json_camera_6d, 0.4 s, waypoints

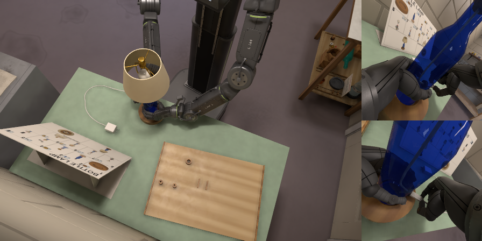R -184 -95 1206, 0 41 91, -78 58 -26, 0, tips 11 31 89, 15 47 93, 5 38 52, -9 36 47, -18 35 42. L -150 -71 1177, -74 -52 41, 66 -69 31, 40, tips 13 -11 103, 17 -64 104, 3 -65 105, -11 -69 102, -23 -74 91. Base. Camera 1126, 2 -39 -92
{"right": {"position": [-0.184, -0.095, 1.206], "rotation": [0.631, 0.708, -0.315, -0.775, 0.577, -0.255], "gripper": 0.000, "thumb": [0.011, 0.031, 0.089], "index": [0.015, 0.047, 0.093], "middle": [0.005, 0.038, 0.052], "ring": [-0.009, 0.036, 0.047], "little": [-0.018, 0.035, 0.042]}, "left": {"position": [-0.150, -0.071, 1.177], "rotation": [-0.122, -0.503, -0.856, 0.657, -0.687, 0.310], "gripper": 0.040, "thumb": [0.013, -0.011, 0.103], "index": [0.017, -0.064, 0.104], "middle": [0.003, -0.065, 0.105], "ring": [-0.011, -0.069, 0.102], "little": [-0.023, -0.074, 0.091]}, "base": [0.000, 0.000, 0.000]}

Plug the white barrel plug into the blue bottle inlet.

{"right": {"position": [-0.186, -0.099, 1.206], "rotation": [0.636, 0.703, -0.317, -0.771, 0.582, -0.258], "gripper": 0.001, "thumb": [0.016, 0.043, 0.083], "index": [0.019, 0.032, 0.083], "middle": [0.005, 0.038, 0.052], "ring": [-0.009, 0.036, 0.046], "little": [-0.018, 0.035, 0.042]}, "left": {"position": [-0.153, -0.074, 1.178], "rotation": [-0.120, -0.502, -0.857, 0.659, -0.686, 0.309], "gripper": 0.025, "thumb": [0.016, -0.048, 0.092], "index": [0.017, -0.045, 0.100], "middle": [0.003, -0.055, 0.102], "ring": [-0.010, -0.063, 0.102], "little": [-0.023, -0.069, 0.092]}, "base": [0.000, 0.000, 0.000]}
